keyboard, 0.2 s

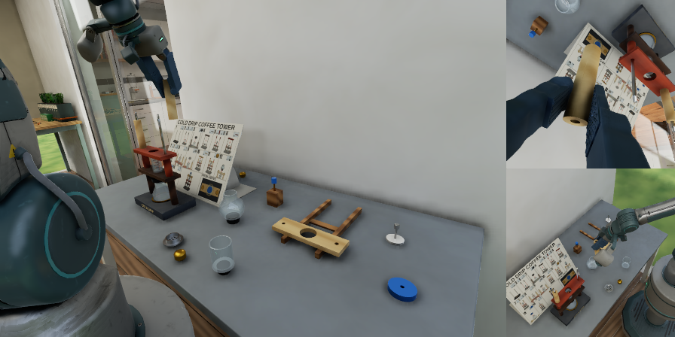R -228 20 695, 17 86 48, -96 3 30, 21. Base. Camera 423, -3 34 94, 100 7 0

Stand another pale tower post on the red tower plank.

> a26 r17 w34 i1 e5 x7
